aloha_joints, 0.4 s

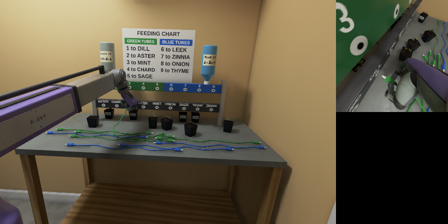R joints -10 99 225 -8 -77 85, 831 140 107, 17 52 -84, 42 -81 -42, 0, tips 19 36 105, 19 58 103, 7 32 70, -8 28 66, -17 29 61. Torso joints 570. Base. Camera -4 -509 402, 87 40 -28, 42 -91 3
[-0.174, 1.722, 0.225, -0.140, -1.344, 1.483, 0.00, 0.019, 0.036, 0.105, 0.019, 0.058, 0.103, 0.007, 0.032, 0.070, -0.008, 0.028, 0.066, -0.017, 0.029, 0.061, 0.570, 0.000, 0.000, 0.000]

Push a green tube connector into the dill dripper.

[-0.175, 1.721, 0.235, -0.134, -1.345, 1.475, 0.00, 0.020, 0.055, 0.090, 0.023, 0.040, 0.091, 0.007, 0.032, 0.070, -0.009, 0.029, 0.063, -0.015, 0.029, 0.063, 0.570, 0.000, 0.000, 0.000]
